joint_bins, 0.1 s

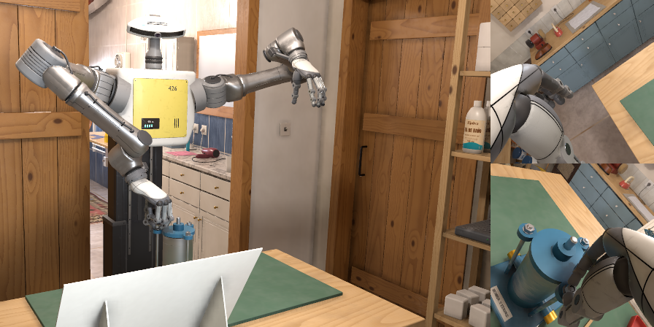R joints 91 63 -117 119 -148 33 -96, 528 -197 182, 0 0 -100, 88 48 0, 1, tips 18 38 122, 19 62 123, 7 47 77, -11 44 68. L joints 69 97 -40 136 86 -79 62, 521 340 553, 0 0 -100, -100 0 0, 104, tips 9 10 133, 25 -112 135, 7 -113 135, -11 -113 131. Torso joints 933. Base. Camera 1878 -829 626, -81 56 -16, 56 83 4

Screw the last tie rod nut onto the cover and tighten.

120 124 141 132 133 160 151 0 128 128 128 128 128 128 128 128 127 128 128 128 128 128 128 128 128 128 128 255 128 128 128 128 128 128 128 128 128 128 128 128 128 128 128 128
